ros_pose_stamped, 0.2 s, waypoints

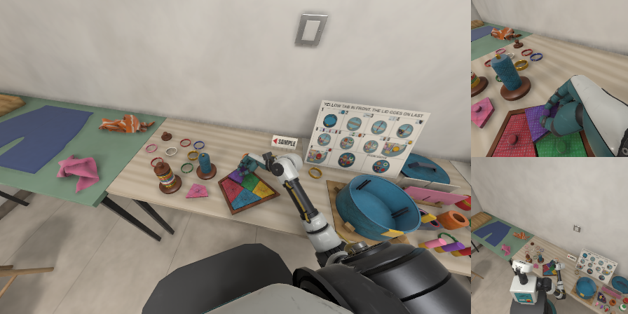R 468 -183 51, 1 71 -71, 100 -1 0, 4, tips 15 32 125, 16 59 126, 7 43 70, -10 40 62, -22 40 56. Base. Head -18 47. Camera 91 -29 621, 62 -21 -76, -31 -95 1
pose: {position: {x: 0.4684, y: -0.1826, z: 0.0509}, orientation: {x: -0.657, y: -0.649, z: -0.275, w: 0.268}}
gripper: {position: 0.0040}
thumb: {thumb_x: 0.0154, thumb_y: 0.0323, thumb_z: 0.1246}
index: {index_x: 0.0158, index_y: 0.0593, index_z: 0.1259}
middle: {middle_x: 0.0068, middle_y: 0.0434, middle_z: 0.0695}
ring: {ring_x: -0.0098, ring_y: 0.0404, ring_z: 0.0622}
little: {little_x: -0.0216, little_y: 0.0402, little_z: 0.0560}
base: {forward: 0.0000, left: 0.0000, turn_left: 0.000}
head: {pan: -0.315, tilt: 0.812}

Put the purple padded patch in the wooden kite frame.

pose: {position: {x: 0.4692, y: -0.1828, z: 0.0503}, orientation: {x: -0.666, y: -0.641, z: -0.272, w: 0.268}}
gripper: {position: 0.0000}
thumb: {thumb_x: 0.0157, thumb_y: 0.0372, thumb_z: 0.1233}
index: {index_x: 0.0166, index_y: 0.0540, index_z: 0.1243}
middle: {middle_x: 0.0067, middle_y: 0.0433, middle_z: 0.0693}
ring: {ring_x: -0.0099, ring_y: 0.0404, ring_z: 0.0621}
little: {little_x: -0.0214, little_y: 0.0402, little_z: 0.0560}
base: {forward: 0.0000, left: -0.0001, turn_left: 0.000}
head: {pan: -0.316, tilt: 0.812}
